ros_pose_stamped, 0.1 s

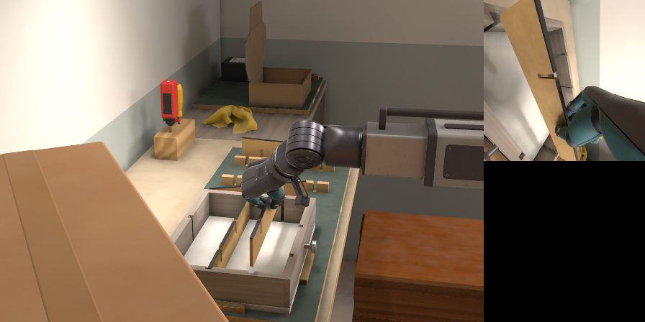R 660 -248 148, -25 -62 -74, 97 -21 -15, 1, tips 16 39 123, 21 56 121, 4 54 121, -9 31 78, -18 32 71. Base. Camera 736 1090 745, -2 -94 -35, -100 2 -1
pose: {position: {x: 0.6596, y: -0.2483, z: 0.1478}, orientation: {x: 0.711, y: 0.605, z: -0.318, w: 0.165}}
gripper: {position: 0.0008}
thumb: {thumb_x: 0.0155, thumb_y: 0.0390, thumb_z: 0.1229}
index: {index_x: 0.0208, index_y: 0.0556, index_z: 0.1212}
middle: {middle_x: 0.0044, middle_y: 0.0540, middle_z: 0.1211}
ring: {ring_x: -0.0085, ring_y: 0.0314, ring_z: 0.0785}
little: {little_x: -0.0185, little_y: 0.0320, little_z: 0.0710}
base: {forward: 0.0000, left: 0.0000, turn_left: 0.000}

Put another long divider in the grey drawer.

pose: {position: {x: 0.6590, y: -0.2480, z: 0.1399}, orientation: {x: 0.711, y: 0.606, z: -0.317, w: 0.165}}
gripper: {position: 0.0000}
thumb: {thumb_x: 0.0173, thumb_y: 0.0556, thumb_z: 0.1163}
index: {index_x: 0.0203, index_y: 0.0462, index_z: 0.1180}
middle: {middle_x: 0.0039, middle_y: 0.0474, middle_z: 0.1176}
ring: {ring_x: -0.0086, ring_y: 0.0314, ring_z: 0.0778}
little: {little_x: -0.0181, little_y: 0.0322, little_z: 0.0706}
base: {forward: -0.0001, left: 0.0001, turn_left: 0.000}
